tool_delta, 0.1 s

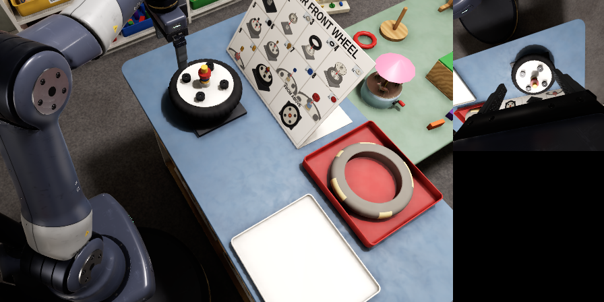R -124 582 580, 0 100 0, -51 0 86, 101. Base. Camera 843, 0 88 47, 100 0 0

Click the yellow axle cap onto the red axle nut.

R510500504500501500508 B500500500
